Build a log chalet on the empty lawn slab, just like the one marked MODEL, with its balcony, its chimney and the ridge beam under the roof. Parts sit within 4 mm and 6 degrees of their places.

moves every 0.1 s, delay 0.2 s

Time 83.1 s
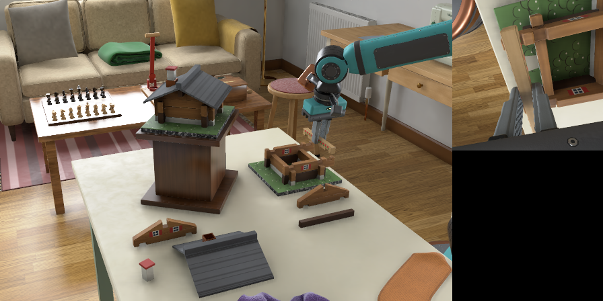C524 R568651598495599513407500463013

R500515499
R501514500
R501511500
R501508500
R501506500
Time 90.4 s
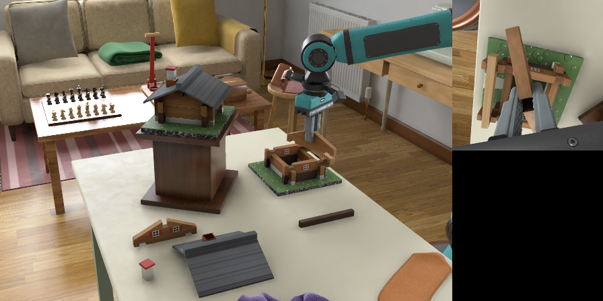C524 R552641582500600500420500440014

R475511509501517500500
R486512505501510500500
R494508502
R498504501500502501500
R500500500
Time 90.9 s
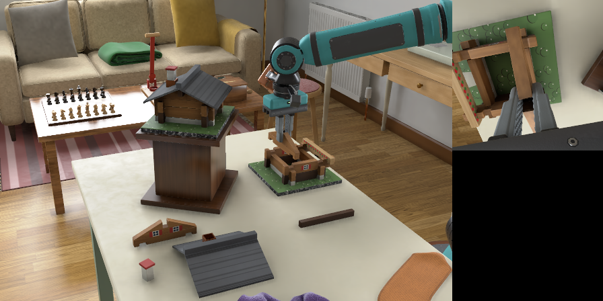C524 R541646586501600500408501462014

hold
hold
R501505500
R502511500
R502515500
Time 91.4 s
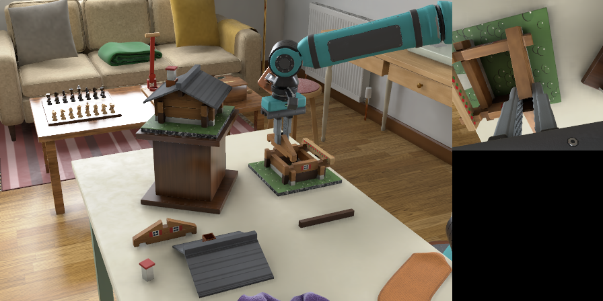C524 R541647586500600500407500463014

R501514500
R501511500
R501508500
R501506500
R501504500
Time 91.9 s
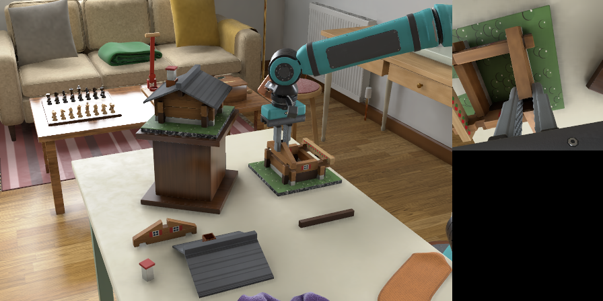C524 R541653586500600500407500463014

hold
R501500499
hold
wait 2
R501500500500500500522
hold
